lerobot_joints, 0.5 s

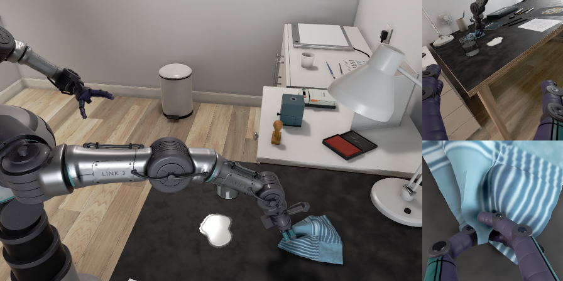R joints 94 37 -10 34 7 -35 88, 411 -514 760, 29 -29 -91, -63 -77 4, 0, tips 0 -9 93, 8 -7 93, -8 -1 90. L joints 121 47 21 96 34 -66 -65, 331 130 913, -4 -98 -17, -93 9 -35, 83, tips 0 50 96, 8 -49 97, -8 -49 97. Torso joints 242. Camera -118 -731 1425, 61 54 -58, 67 -75 0
{"right_j1.pos": 93.5, "right_j2.pos": 37.1, "right_j3.pos": -9.7, "right_j4.pos": 34.4, "right_j5.pos": 6.9, "right_j6.pos": -34.9, "right_j7.pos": 88.0, "right_grip.pos": 0, "right_thumb_x.pos": 0.0, "right_thumb_y.pos": -8.9, "right_thumb_z.pos": 93.5, "right_index_x.pos": 7.6, "right_index_y.pos": -6.9, "right_index_z.pos": 93.3, "right_middle_x.pos": -7.6, "right_middle_y.pos": -0.9, "right_middle_z.pos": 89.5, "left_j1.pos": 120.6, "left_j2.pos": 46.7, "left_j3.pos": 21.1, "left_j4.pos": 96.0, "left_j5.pos": 33.6, "left_j6.pos": -65.5, "left_j7.pos": -65.4, "left_grip.pos": 100, "left_thumb_x.pos": 0.0, "left_thumb_y.pos": 50.0, "left_thumb_z.pos": 96.0, "left_index_x.pos": 7.6, "left_index_y.pos": -49.4, "left_index_z.pos": 96.7, "left_middle_x.pos": -7.6, "left_middle_y.pos": -49.4, "left_middle_z.pos": 96.7, "t1.pos": 242.4}

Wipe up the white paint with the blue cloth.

{"right_j1.pos": 101.8, "right_j2.pos": 36.5, "right_j3.pos": -13.0, "right_j4.pos": 44.6, "right_j5.pos": 5.4, "right_j6.pos": -30.2, "right_j7.pos": 88.0, "right_grip.pos": 0, "right_thumb_x.pos": 0.0, "right_thumb_y.pos": 1.1, "right_thumb_z.pos": 88.6, "right_index_x.pos": 7.6, "right_index_y.pos": -14.8, "right_index_z.pos": 89.5, "right_middle_x.pos": -7.6, "right_middle_y.pos": 9.1, "right_middle_z.pos": 93.6, "left_j1.pos": 120.6, "left_j2.pos": 46.7, "left_j3.pos": 21.0, "left_j4.pos": 96.0, "left_j5.pos": 33.6, "left_j6.pos": -65.5, "left_j7.pos": -65.4, "left_grip.pos": 100, "left_thumb_x.pos": 0.0, "left_thumb_y.pos": 50.0, "left_thumb_z.pos": 96.0, "left_index_x.pos": 7.6, "left_index_y.pos": -49.4, "left_index_z.pos": 96.7, "left_middle_x.pos": -7.6, "left_middle_y.pos": -49.4, "left_middle_z.pos": 96.7, "t1.pos": 242.4}
